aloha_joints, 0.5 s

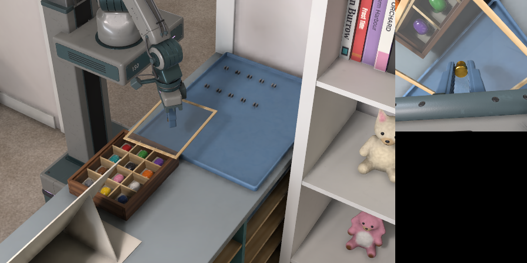R joints 59 34 31 109 -22 42 -65, 457 -271 107, 2 2 -100, -75 66 0, 19. Torso joints 492. Base. Camera 1302 -1418 1291, -42 63 -65, 84 55 0
[1.028, 0.587, 0.533, 1.909, -0.383, 0.740, -1.129, 0.17, 0.492, 0.000, 0.000, 0.000]

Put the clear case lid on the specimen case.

[1.191, 0.712, 0.511, 1.681, -0.373, 0.842, -1.366, 0.00, 0.492, 0.000, 0.000, 0.000]
